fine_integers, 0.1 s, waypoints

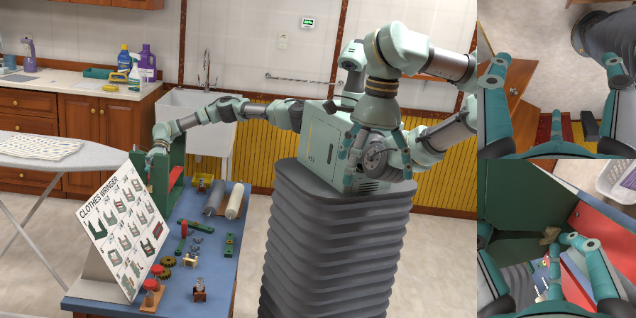R 512 -473 128, 35 69 -64, -31 -55 -77, 65, tips 0 -98 136, 11 7 147, -10 2 145. L 271 408 528, 0 0 -100, 0 -100 0, 142, tips 0 82 147, 71 -41 147, -71 -41 147. Base. Camera 848 1089 840, -38 -86 -35, -93 37 9
51157,-47261,12758,-22006,5609,-2379,6479,0,-9820,13568,1138,672,14668,-960,176,14484,27067,40774,52834,31411,1,-34,14210,0,8201,14657,7110,-4105,14652,-7110,-4104,14653,0,0,0

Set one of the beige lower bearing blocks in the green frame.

51152,-47215,12792,-22001,5610,-2372,6743,0,-10224,13430,1126,666,14616,-1093,264,14592,27056,40789,52833,31404,-5,-15,14210,0,8201,14657,7110,-4105,14652,-7110,-4104,14652,-24,-24,0
